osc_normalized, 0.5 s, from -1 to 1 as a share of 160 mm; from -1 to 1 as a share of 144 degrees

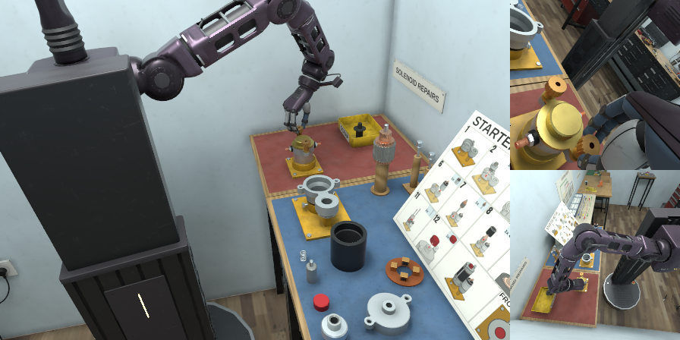R 157 -513 113, 0 0 -100, -31 95 0, 16, tips 12 24 104, 21 53 105, 6 54 105, -8 34 48, -18 34 43. Base. Camera -776 -179 645, 81 -16 -56, -27 -96 -11

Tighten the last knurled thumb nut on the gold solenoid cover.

[0.005, -0.002, 0.005, 0.002, 0.001, -0.444, 0.95, 0.000, 0.000, 0.000, -0.004, -0.007, -0.001, 0.000, 0.000, 0.000, -0.003, 0.006, -0.007, 0.000, 0.000, 0.000, 0.000, 0.000, 0.000]
